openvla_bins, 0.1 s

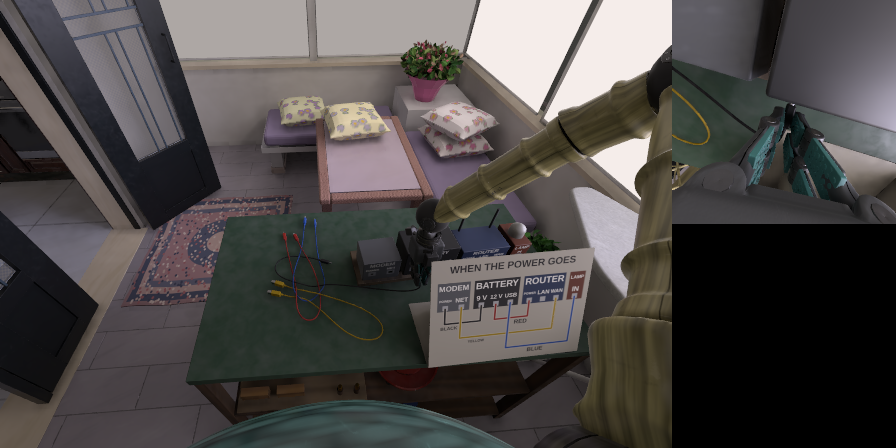R 251 156 924, 2 77 64, 99 -11 10, 11. Base. Head -12 45. Camera 850, 0 -71 -71

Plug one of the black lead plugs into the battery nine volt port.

129 131 132 134 128 129 0 128 128 128 128 128
